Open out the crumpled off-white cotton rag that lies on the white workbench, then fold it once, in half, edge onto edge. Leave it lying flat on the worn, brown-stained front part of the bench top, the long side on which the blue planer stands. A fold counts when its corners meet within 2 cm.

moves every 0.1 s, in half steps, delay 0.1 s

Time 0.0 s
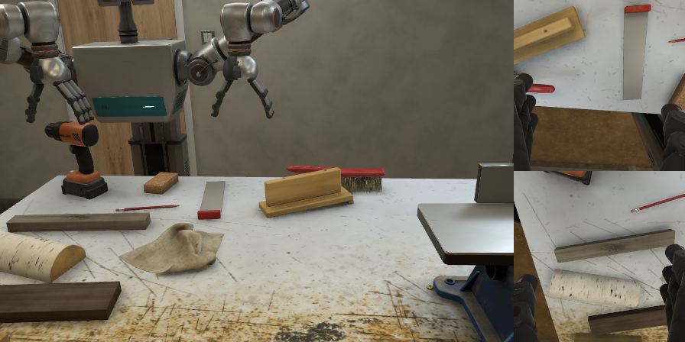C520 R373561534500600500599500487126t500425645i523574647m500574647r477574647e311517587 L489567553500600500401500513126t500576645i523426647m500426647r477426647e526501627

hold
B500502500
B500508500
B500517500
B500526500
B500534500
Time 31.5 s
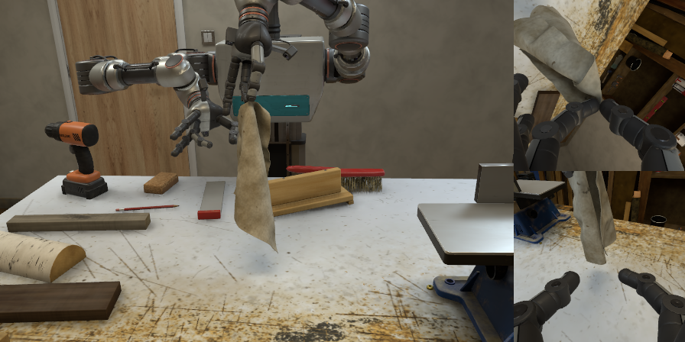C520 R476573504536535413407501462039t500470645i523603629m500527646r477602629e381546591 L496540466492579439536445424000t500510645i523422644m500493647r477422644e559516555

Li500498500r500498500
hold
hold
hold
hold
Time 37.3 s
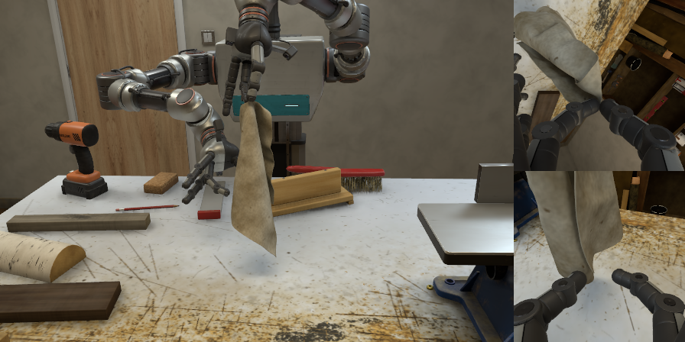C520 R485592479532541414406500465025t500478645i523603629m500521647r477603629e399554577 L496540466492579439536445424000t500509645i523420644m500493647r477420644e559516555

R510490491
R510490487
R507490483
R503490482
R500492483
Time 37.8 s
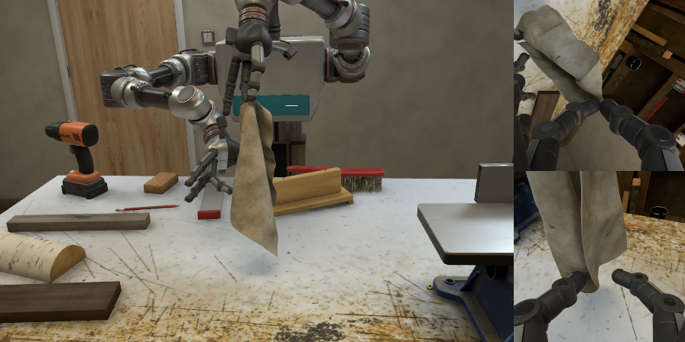C520 R487589475532541414406500465025t500478645i523603629m500521647r477603629e402552575 L496540466492579439536445424000t500509645i523420644m500493647r477420644e559516555

R499494487
R500498494
R501500498
hold
hold
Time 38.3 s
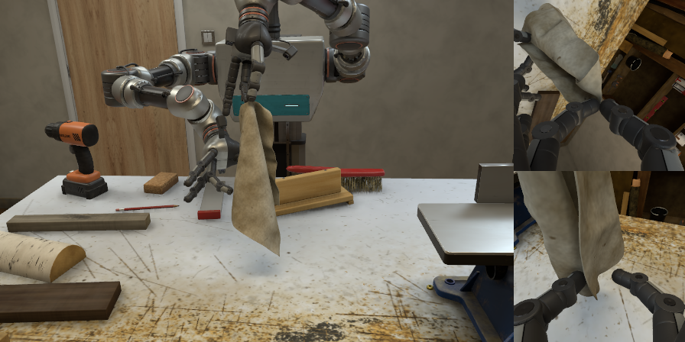C520 R487588473532541414406500465025t500478645i523603629m500521647r477603629e404551574 L496540466492579439536445424000t500509645i523420644m500493647r477420644e559516555

hold
hold
hold
hold
hold
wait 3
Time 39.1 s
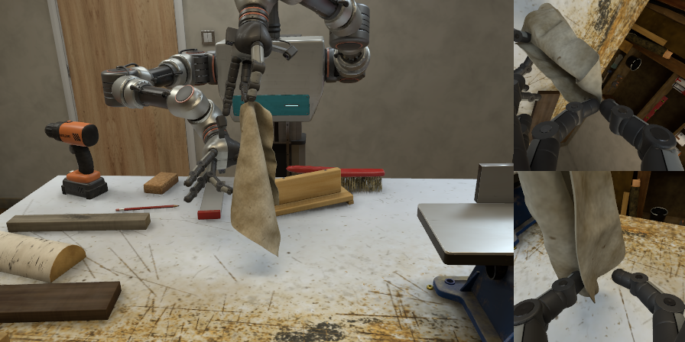C520 R487588473532541414406500465025t500478645i523603629m500521647r477603629e404551574 L496540466492579439536445424000t500509645i523420644m500493647r477420644e559516555

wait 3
Rt500505500m500495500
hold
Rm500495500
Rt500505500m500495500
Rt500505500m500495500
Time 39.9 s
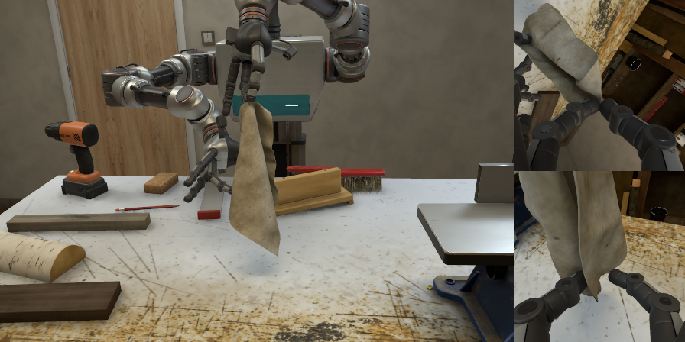C520 R487588473532541414406500465017t500481645i523603629m500517647r477603629e404551574 L496540466492579439536445424000t500509645i523420644m500493647r477420644e559516555

Rt500505500m500495500
Rt500505500m500495500
Rt500505500m500495500
Rt500505500m500494500
Rt500505500m500494500
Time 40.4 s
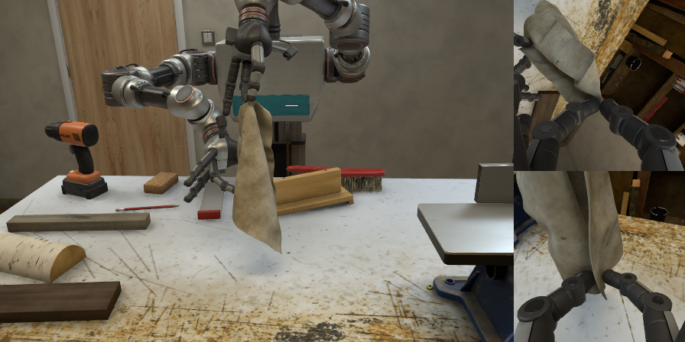C520 R487588473532541414406500465004t500488645i523603629m500510647r477603629e404551574 L496540466492579439536445424000t500509645i523420644m500493647r477420644e559516555

Rt500505500m500494500
Rt500505500m500493499
Rt500506500
Rt500505498i500499501m500492497
Rt500510495i500496504m500484492r500498502
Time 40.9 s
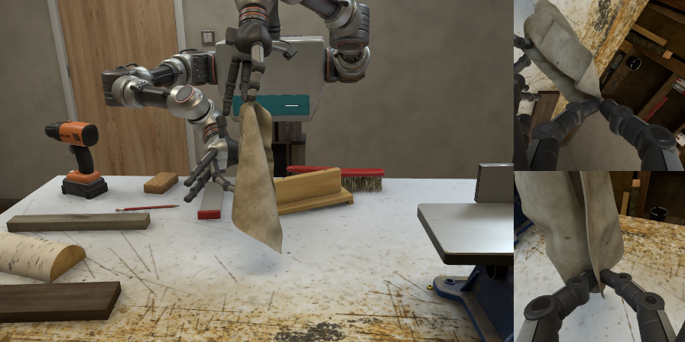C520 R487588473532541414406500465000t500490646i523603629m500507649r477603629e404551574 L496540466492579439536445424000t500509645i523420644m500493647r477420644e559516555

Rt500515493i500494505m500476488r500494505
Rt500516492i500494505m500475487r500492506
Ri500494505m500475487r500493506
Ri500494505r500494505
Ri500493505r500493505
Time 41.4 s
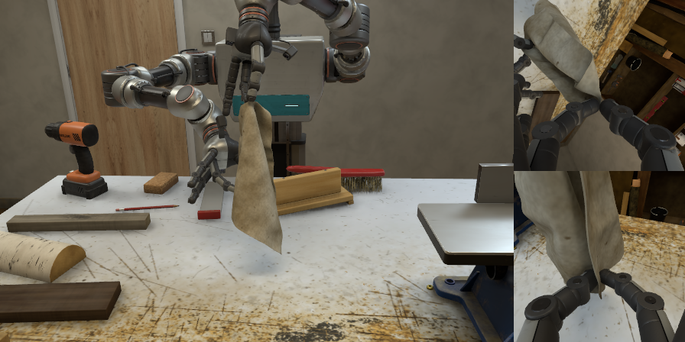C520 R487588473532541414406500465000t500491646i523597634m500507648r477596635e404551574 L496540466492579439536445424000t500509645i523420644m500493647r477420644e559516555

Ri500494504r500494504
hold
Ri500495503r500496502
Ri500495503r500496503
R497498497i500495503r500495503 L501500498498502499500
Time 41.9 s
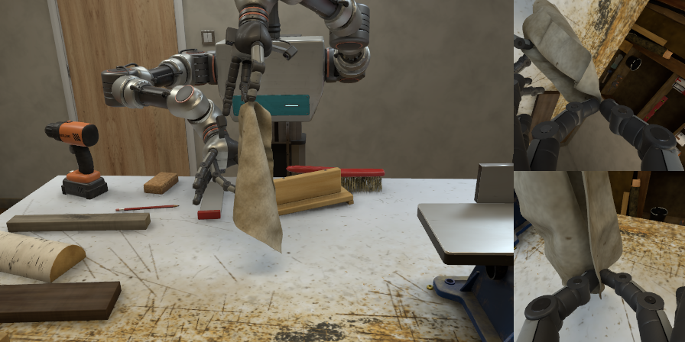C520 R487588473532541414406500465000t500491646i523588640m500507648r477587641e404551574 L496540466492579439536445424000t500509645i523420644m500493647r477420644e559516555

R493498495501498503500i500496502 L501502496497504497500
R483496489498496510500r500501499 L505506487496512488500
R471492480495492517500i500497501r500500499 L509510478493520480500
R461490474495490524500i500497501r500499500 L511514472491526475500t500493497m500512495
R455488471496490526500i500497501r500497501 L515518469488530471500t500492497i500501500m500513494r500501500
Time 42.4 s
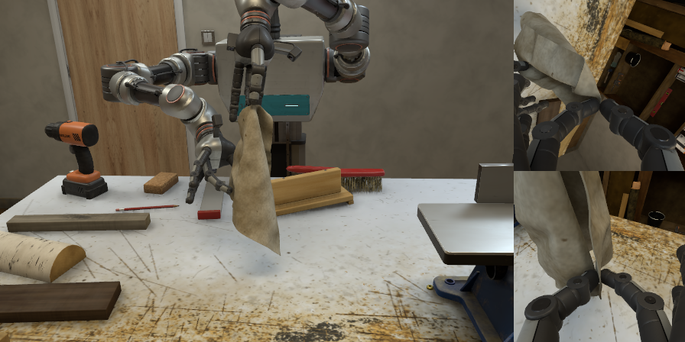C520 R482587469532542415408490461000t500491646i523582643m500507648r477584642e404548574 L497541462494577436520439424000t500509645i523420644m500493647r477420644e559517555

R455482471496488526500i500496502r500495502e501458503 L516520465487530469500t500491496m500515493
R454478469494488526500r500495502e504460501 L518524466487530469500t500489495i500502500m500517491r500502500
R453476468493488527500i500498501r500496502 L515528467489530470500t500488494m500519490
R454474469493488527500 L515530467489530470500t500487494m500521489
R457472468494490526500 L513532468489532470500
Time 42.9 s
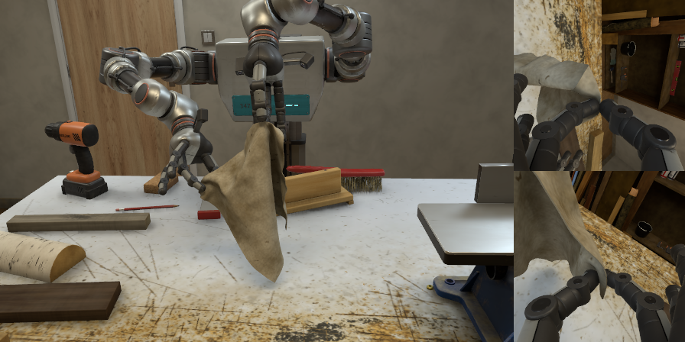C520 R470582461530545416419465453000t500492646i523578645m500507648r477578645e404538575 L502548453496571429479430431000t500509645i523422645m500493647r477422645e560521553

R457470468494490526500 L512536470487532469500i500500501r500500501
R461466467493488527500 L510536470486530471500
R464468466493488527500 L507536471488530471500
R467468465493488527500 L503536471489532470500i500501500r500501500
R469468464493488527500 L499536470489532470500
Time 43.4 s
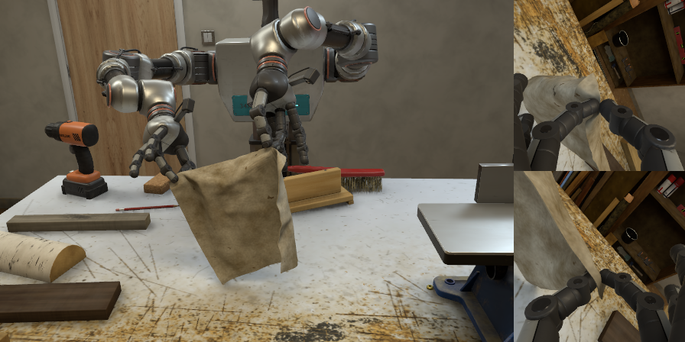C520 R458572451526548417438442447000t500492645i523577645m500507648r477578645e406541574 L504559443493563423437437455000t500509645i523422645m500493647r477422645e563529550

R474472468494488526500 L499534471488528471500
R479476472493490523500 L497530475489526474500
R485480479493494517500 L496522483492520482500
R492488488497496512500 L499512491496512490500
R496494494 L501504496t500490495m500518491
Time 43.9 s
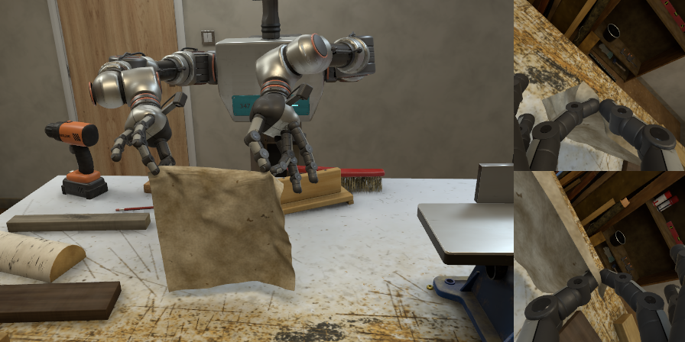C520 R453566444524549416454430445000t500492645i523577645m500507649r477578645e410542571 L503565437489559420418449474000t500509645i523423645m500493647r477423645e562534549

L501500498498500499500t500494497m500512494
Li500499500m500511495r500499500
R497500501 Li500498499r500498499
hold
hold
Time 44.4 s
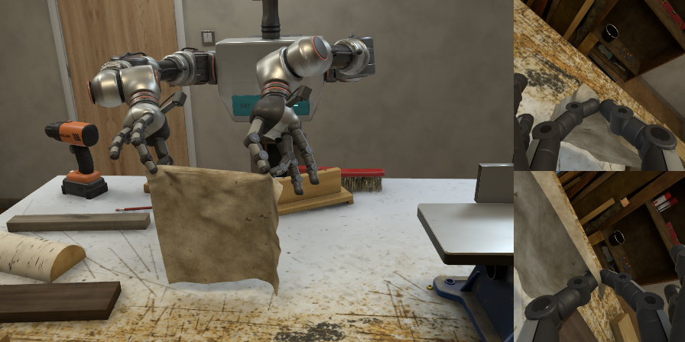C520 R452566444524550417455429445000t500492645i523577645m500507649r477578645e412542571 L503566437488558419417449475000t500509645i523421645m500493647r477421645e561535549

Li500499500
Li500499500r500499500
hold
R500500500
hold
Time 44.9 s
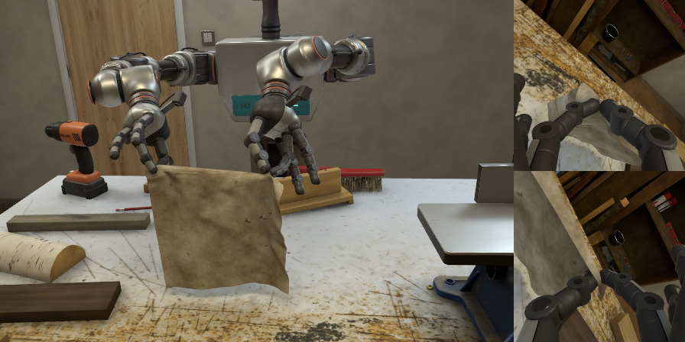C520 R452566444524549416455429445000t500492645i523577645m500507649r477578645e411542571 L503566437488558419417449475000t500509645i523420644m500493647r477420644e561535549

hold
hold
hold
hold
hold
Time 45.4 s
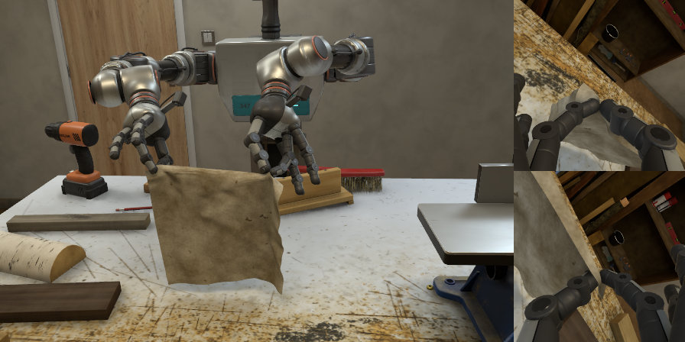C520 R452566444524549416455429445000t500492645i523577645m500507649r477578645e411542571 L503566437488558419417449475000t500509645i523420644m500493647r477420644e561535549

hold
hold
hold
hold
hold
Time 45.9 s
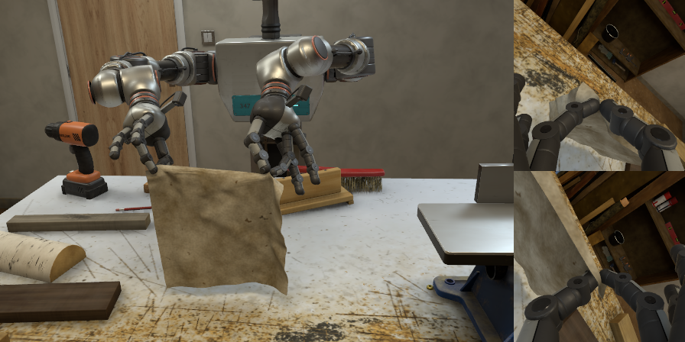C520 R452566444524549416455429445000t500492645i523577645m500507649r477578645e411542571 L503566437488558419417449475000t500509645i523420644m500493647r477420644e561535549

hold
hold
hold
hold
hold
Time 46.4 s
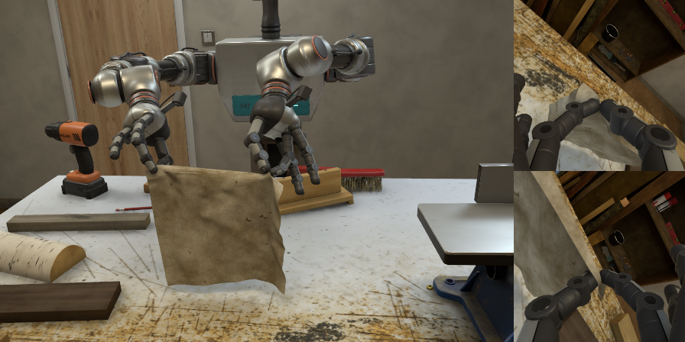C520 R452566444524549416455429445000t500492645i523577645m500507649r477578645e411542571 L503566437488558419417449475000t500509645i523420644m500493647r477420644e561535549

hold
hold
hold
hold
hold
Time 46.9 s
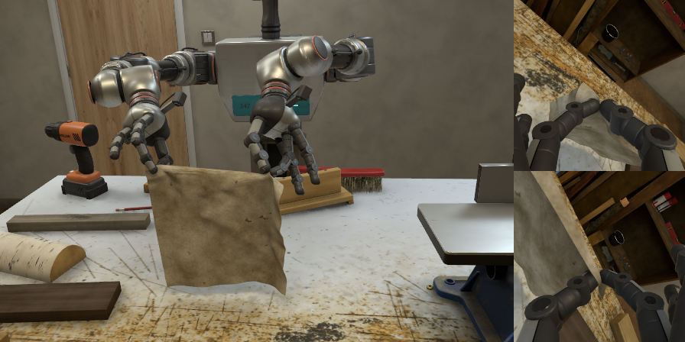C520 R452566444524549416455429445000t500492645i523577645m500507649r477578645e411542571 L503566437488558419417449475000t500509645i523420644m500493647r477420644e561535549

hold
hold
hold
hold
hold
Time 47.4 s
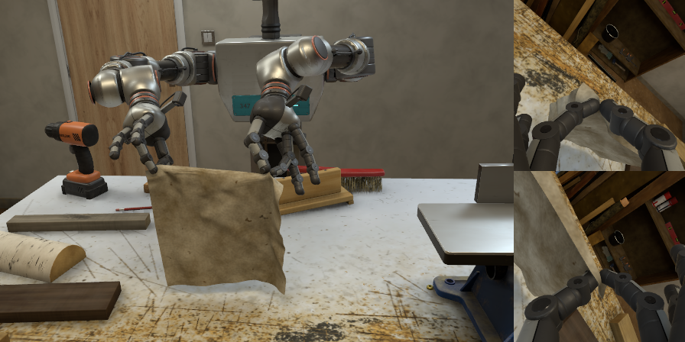C520 R452566444524549416455429445000t500492645i523577645m500507649r477578645e411542571 L503566437488558419417449475000t500509645i523420644m500493647r477420644e561535549

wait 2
R501506498 L500506500
R500514500 L500514500
R500530504 L502528505503500499500
R500542515503500499500 L503540514507500499500
R505540536507500499500 L504540534516500498500
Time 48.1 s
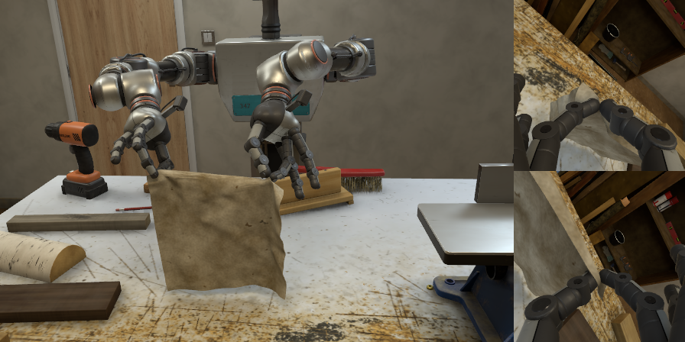C520 R452571445524550417455430445000t500492645i523577645m500507649r477578645e410544572 L504570438489559420417450475000t500509645i523420644m500493647r477420644e563537549

R506532554512500498500 L507536552523500496500
R508528566513500499500 L511530565527500496500t500492497i500501500m500513494r500501500
R508530570515500500500 L509530568531500497500t500491497m500515493
R509538568516500498500 L509536568532500496500t500490496i500502501m500517492r500502501
R510546566516498498500 L510544566532500496500t500489495m500519491
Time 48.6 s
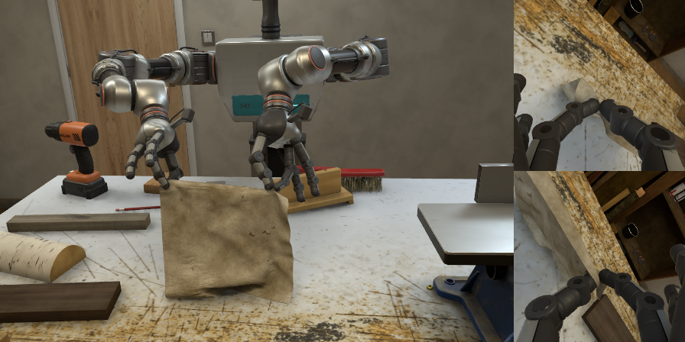C520 R454579459524557421454436439000t500492645i523577645m500507649r477578645e400540577 L505579452490574434416458465000t500509645i523421644m500493647r477421644e571536548

R507554568516498498500e470490520 L508552566532500496500t500488494m500521489
R507558569516500498500 L508558566534500496500t500487494
R508560570516500498500 L507562568532500496500
R509564568518500499500 L508562566530500495500
R509564564518498499500 L510566562529500492500
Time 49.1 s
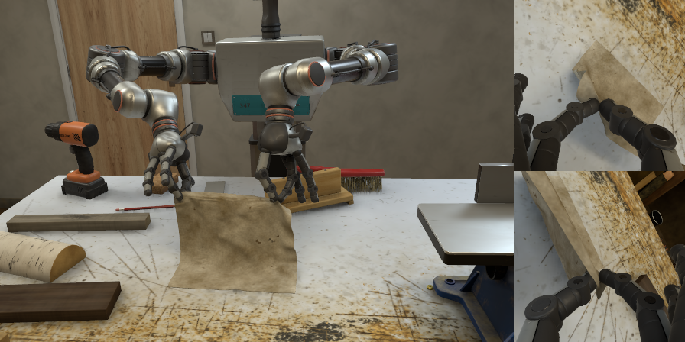C520 R457596480526568431452447430000t500492645i523577645m500507649r477578645e391538584 L508596473494591460415475454000t500509645i523422645m500493647r477422645e577541547

R510568562516498498500 L507568557527500491500
R508568561516500498500 L506570554527500491500
R507564557516500498500 L507568552525498493500t500489495m500518491
R507560548513500499500 L506564543520498493500t500490496i500501500m500517492r500501500
R504552534511500500500e497512501 L505558530516500493500t500491496m500515493
